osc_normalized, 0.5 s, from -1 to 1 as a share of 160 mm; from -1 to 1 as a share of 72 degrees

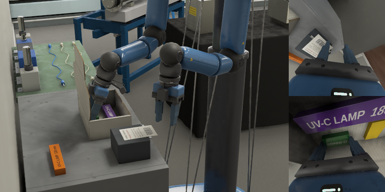R 517 -116 927, 38 -14 -91, 34 94 0, 73. L 434 253 1020, 13 5 -99, -36 93 0, 45. Base. Camera 1271 1284 1701, -54 -74 -41, -80 60 -2

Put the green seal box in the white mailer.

[0.000, 0.000, -0.015, 0.000, 0.000, -0.001, -0.79, 0.000, 0.000, 0.000, 0.000, 0.000, 0.000, 0.04, 0.000, 0.000, 0.000]
